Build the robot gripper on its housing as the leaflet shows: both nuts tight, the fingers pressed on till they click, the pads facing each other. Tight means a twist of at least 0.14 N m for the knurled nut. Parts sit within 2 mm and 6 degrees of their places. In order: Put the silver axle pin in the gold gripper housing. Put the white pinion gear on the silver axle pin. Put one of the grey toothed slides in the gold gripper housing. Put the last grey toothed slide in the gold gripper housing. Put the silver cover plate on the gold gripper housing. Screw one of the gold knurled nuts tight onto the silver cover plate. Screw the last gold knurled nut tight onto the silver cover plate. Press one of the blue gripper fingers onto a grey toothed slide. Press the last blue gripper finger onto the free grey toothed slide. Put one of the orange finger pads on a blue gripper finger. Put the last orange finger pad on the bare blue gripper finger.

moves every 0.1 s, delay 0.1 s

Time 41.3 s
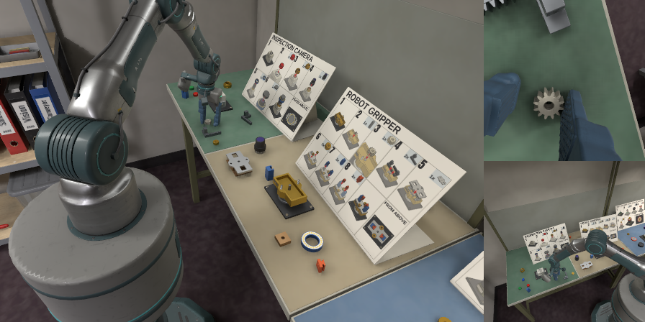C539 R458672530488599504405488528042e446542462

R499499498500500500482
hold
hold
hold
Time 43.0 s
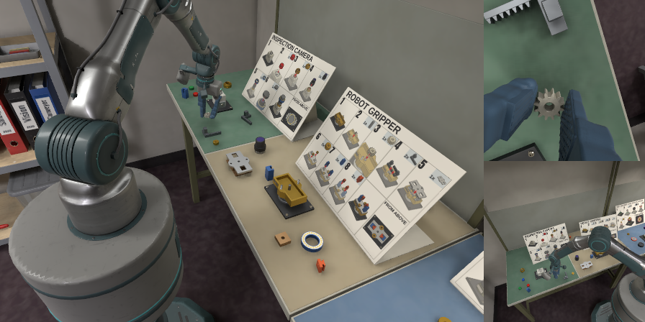C539 R459662528489599506405488528027e445534457

R526471461500507500500
R532480452499508500500
R535487447498510501500
R537494444497511501500
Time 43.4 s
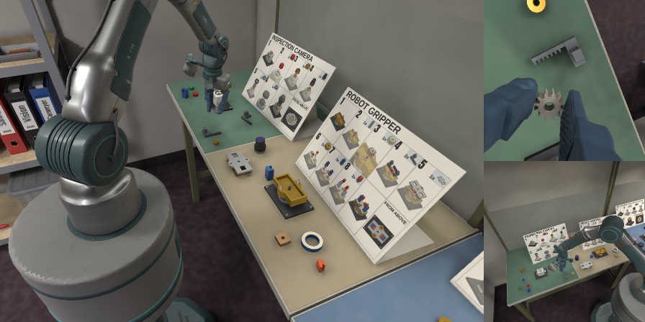C539 R469650514490599508408488537027e449521445

R538498443497512501500
R538500443498512501500
R538499443499513500500
R538499443499513500500
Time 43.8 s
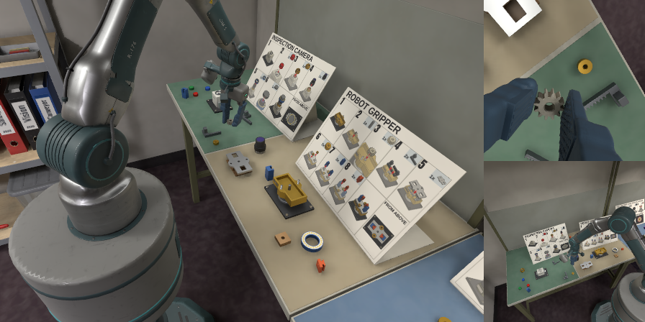C539 R485649491489599508416487552027e457514433

R538499443499514500500
R539500444499514499500
R539499444500515498500
R539499443500515498500
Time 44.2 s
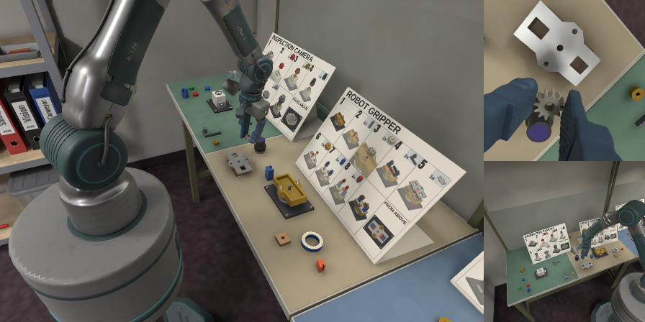C539 R501649468490599510428486568027e465510420

R539500443500515498500
R539502443499515499500
R537504445499516499500
R533508450499514499500
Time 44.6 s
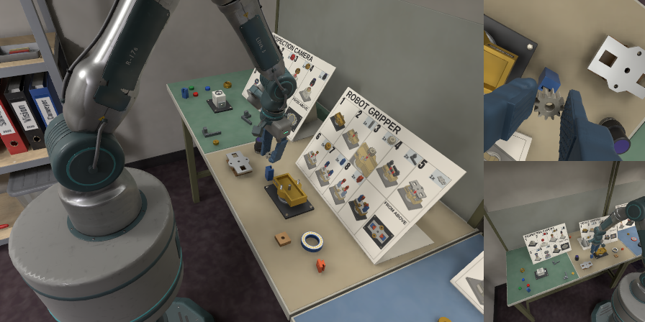C539 R519650442494599512447486583027e475509405

R527512459499511500500
R519515473498507501500
R510515485498504501500
R503510494
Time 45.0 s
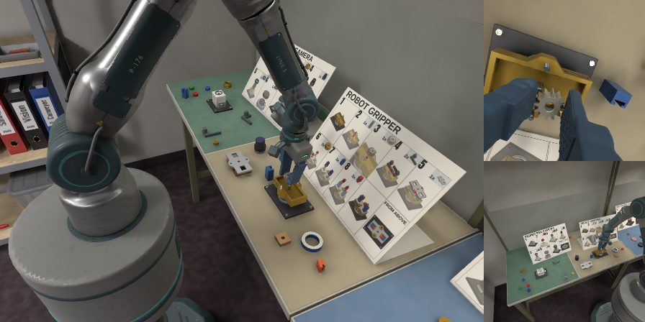C539 R528654427495599513459486590027e481512400

hold
hold
hold
hold
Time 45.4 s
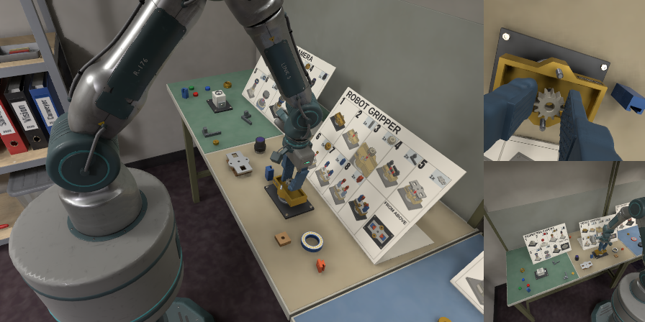C539 R529657426495599512460487591027e483514400

hold
R499499501
hold
hold
hold
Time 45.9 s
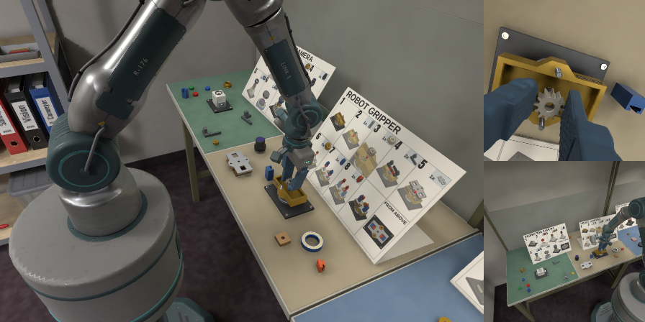C539 R529657426495599511460487591027e483514400

R499501500500501500500
R499504501
R499505501499501501500
R499505500
R499506499500500500500
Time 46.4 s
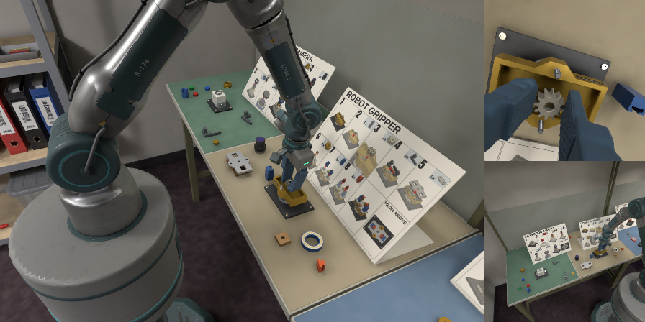C539 R529659427494599511461488591027e485515401

R498508499
R499507500
R499506500
R499504500
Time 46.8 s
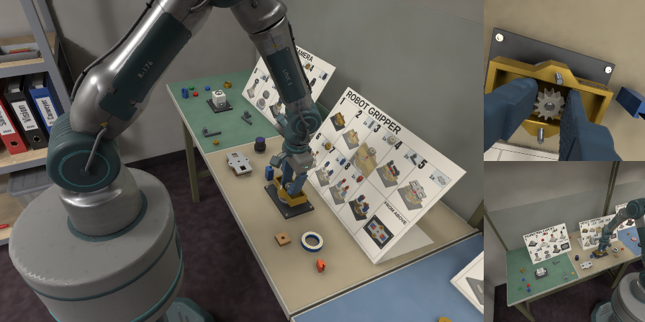C539 R529662426494599511461488591027e486517401

hold
hold
R499500500500500500507
hold
